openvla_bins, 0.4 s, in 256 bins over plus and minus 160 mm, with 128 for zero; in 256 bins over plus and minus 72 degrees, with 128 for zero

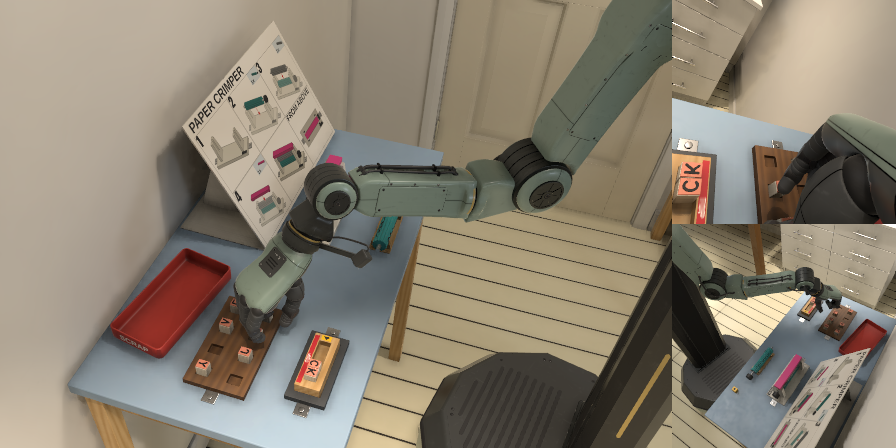R -106 171 1141, -6 68 73, -79 42 -46, 17, tips 19 31 148, 20 82 150, 8 52 89, -13 49 80. Camera 992, 3 -72 -69

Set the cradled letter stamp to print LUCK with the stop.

116 122 135 124 164 160 37 128 128 128 128 128 128 128 128 128 128 128 128
